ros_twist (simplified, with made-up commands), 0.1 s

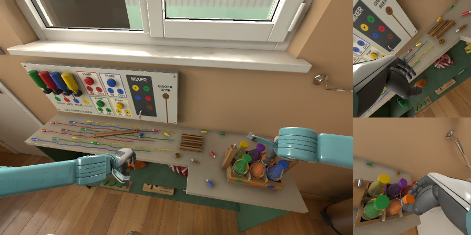R 432 -290 190, 0 0 -100, 77 -64 0, 26, tips 15 25 124, 21 65 125, 4 66 125. L 360 242 101, -1 0 -100, -100 0 1, 35, tips 15 -22 124, 21 -72 126, 4 -72 126. Base. Camera 127 12 639, 72 10 -69, 14 -99 0

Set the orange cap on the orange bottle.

right_twist: {linear: {x: 0.005, y: -0.003, z: -0.011}, angular: {x: 0.04, y: 0.01, z: 0.00}}
right_gripper: {position: 0.011}
right_thumb: {thumb_x: 0.000, thumb_y: 0.000, thumb_z: 0.000}
right_index: {index_x: 0.000, index_y: 0.000, index_z: 0.000}
right_middle: {middle_x: 0.000, middle_y: 0.000, middle_z: 0.000}
left_twist: {linear: {x: 0.000, y: 0.000, z: 0.000}, angular: {x: 0.00, y: 0.00, z: 0.00}}
left_gripper: {position: 0.035}
left_thumb: {thumb_x: 0.000, thumb_y: 0.000, thumb_z: 0.000}
left_index: {index_x: 0.000, index_y: 0.000, index_z: 0.000}
left_middle: {middle_x: 0.000, middle_y: 0.000, middle_z: 0.000}
cmd_vel: {linear: {x: 0.000, y: 0.000}, angular: {z: 0.00}}
